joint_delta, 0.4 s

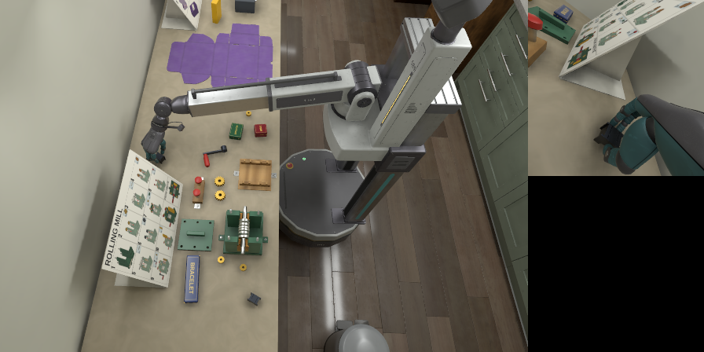R joints -4 83 286 33 -63 -62, 856 160 31, 0 0 -100, 55 84 0, 30, tips 15 26 121, 24 72 123, 6 69 123, -9 31 78, -18 32 70. Torso joints 704. Base. Camera 512 961 1370, -7 -47 -88, -100 3 6

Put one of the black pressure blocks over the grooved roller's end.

R500500500500500500478t502523493i499487498m499488496r500498493l502499493 B500500500
